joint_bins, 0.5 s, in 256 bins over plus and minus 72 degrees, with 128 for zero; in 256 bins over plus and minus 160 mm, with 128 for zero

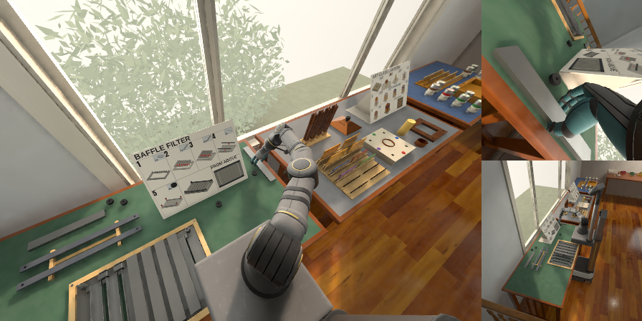R joints 65 91 67 43 -36 83 -126, 486 -269 15, 21 0 -98, -1 100 0, 30, tips 13 18 104, 18 60 105, 3 61 105. Torso joints 574. Base. Camera 7 118 743, 56 -33 -76, -51 -86 0

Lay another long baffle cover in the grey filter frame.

137 116 135 143 129 130 140 49 128 128 128 127 127 128 128 127 127 128 128 128 128
